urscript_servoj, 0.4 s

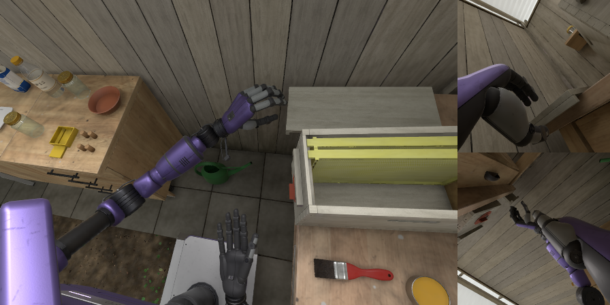R joints -45 -5 -11 111 164 -64 -11, 305 -193 790, 31 21 93, 95 1 -32, 49, tips 97 182 130, 46 246 176, 8 269 179, -31 253 170, -69 211 155. L joints 52 -3 -48 64 -21 22 56, 901 -316 893, 44 -85 -29, -15 25 -96, 77, tips 27 -31 218, 37 -133 219, 7 -134 219, -22 -134 213, -49 -137 191. Torso joints 316. Camera 330 -322 1684, 39 21 -90, 17 -97 -15
servoj([-0.7768, -0.0869, -0.1870, 1.9360, 2.8610, -1.1128, -0.1903]) # right
rq_move(180) # right
set_thumb([0.097, 0.182, 0.130]) # right
set_index([0.046, 0.246, 0.176]) # right
set_middle([0.008, 0.269, 0.179]) # right
set_ring([-0.031, 0.253, 0.170]) # right
set_little([-0.069, 0.211, 0.155]) # right
servoj([0.9069, -0.0587, -0.8428, 1.1138, -0.3700, 0.3771, 0.9804]) # left
rq_move(139) # left
set_thumb([0.027, -0.031, 0.218]) # left
set_index([0.037, -0.133, 0.219]) # left
set_middle([0.007, -0.134, 0.219]) # left
set_ring([-0.022, -0.134, 0.213]) # left
set_little([-0.049, -0.137, 0.191]) # left
set_torso([0.316])

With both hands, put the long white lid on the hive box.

servoj([-0.7758, -0.0866, -0.1867, 1.9341, 2.8606, -1.1145, -0.1911]) # right
set_index([0.047, 0.251, 0.169]) # right
set_ring([-0.031, 0.254, 0.170]) # right
set_little([-0.070, 0.215, 0.149]) # right
servoj([0.8962, -0.1376, -0.7812, 0.9498, -0.2682, 0.5240, 0.7962]) # left
set_index([0.037, -0.133, 0.220]) # left
set_ring([-0.022, -0.135, 0.213]) # left
